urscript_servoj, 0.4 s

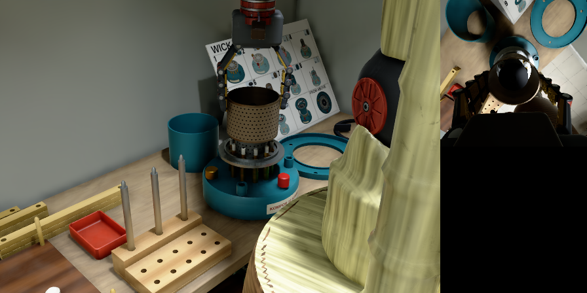R joints 34 2 32 107 1 39 15, 419 -259 218, 2 0 -100, -77 -64 -2, 104. Torso joints 270. Camera -80 435 564, 57 -68 -46, -77 -64 -1
servoj([0.5974, 0.0282, 0.5548, 1.8659, 0.0229, 0.6784, 0.2588])
rq_move(54)
set_torso([0.270])

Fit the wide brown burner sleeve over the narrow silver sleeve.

servoj([0.5964, 0.0474, 0.5788, 1.8682, 0.0250, 0.6280, 0.2562])
rq_move(78)
